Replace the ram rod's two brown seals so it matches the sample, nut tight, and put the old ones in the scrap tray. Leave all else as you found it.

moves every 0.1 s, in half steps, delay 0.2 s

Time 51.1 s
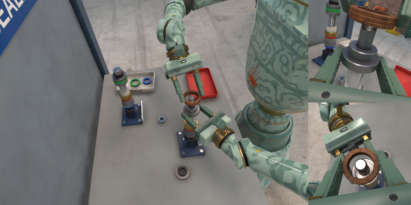C550 R514620355524567430405500467054e515598463 L512641358442505581581500558075e580592270

R515476554500496500500
R522500581500492500500 L500498502
R528528599
R531550608500494498500 L500502502
R532564606 L502516500494500497500
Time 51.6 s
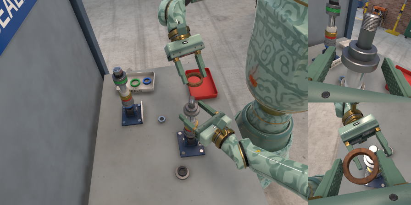C550 R518619371526567430407499464054e517597479 L512641358442505581581500558075e579592270

R532574600 L502532500489500493500
R531580594502500500500 L500558500481500488500
R531586590502502500500 L500580500474500481500
R530592585502504500500 L500588500472500479500
R528594581500506500500 L502586500472500481500e470510517
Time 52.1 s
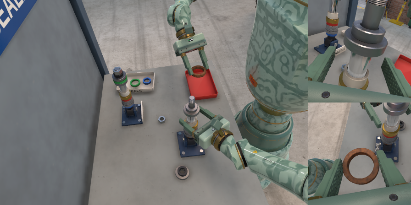C550 R527641401527567431407500464054e532606506 L512657358444525579581500558075e576594272

R528596577500508500500 L502566500477500486500e474508516
R527600573502508500500 L500542500485500490500e487508509
R526604565502510500500 L502520498493500493500e498508504
R524604557500510500500 L500506498e500502500
R519600546500510500500 L500500498498500500500
